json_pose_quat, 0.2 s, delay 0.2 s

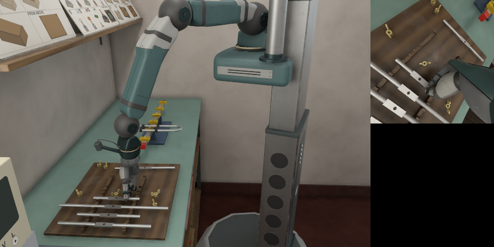R 293 516 37, -22 56 -80, 29 -74 -60, 0, tips 15 37 124, 16 58 125, 6 44 71. Base. Camera -258 1147 623, 43 -82 -39, -89 -46 -3
{"arm": {"position": [0.293, 0.516, 0.037], "rotation": [0.310, -0.932, -0.178, 0.061], "gripper": 0.000, "thumb": [0.015, 0.037, 0.124], "index": [0.016, 0.058, 0.125], "middle": [0.006, 0.044, 0.071]}, "base": [0.000, 0.000, 0.000]}

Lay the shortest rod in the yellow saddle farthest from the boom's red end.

{"arm": {"position": [0.293, 0.515, 0.047], "gripper": 0.001, "thumb": [0.016, 0.046, 0.121], "index": [0.017, 0.050, 0.123], "middle": [0.006, 0.044, 0.067]}}
